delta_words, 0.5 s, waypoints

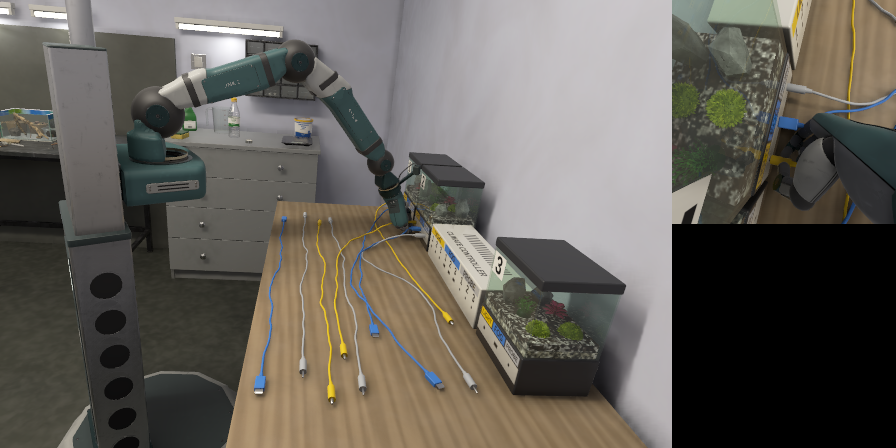R 268 460 1270, 54 54 65, -2 78 -63, 0, tips 14 37 106, 18 56 110, 7 45 62. Base. Camera 491, 3 35 94, 100 -8 0

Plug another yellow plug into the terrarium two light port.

R right 7 up 5 away 8 ccw 2 tipright 1 open 1t507524482i506476480m500500500 B500500499
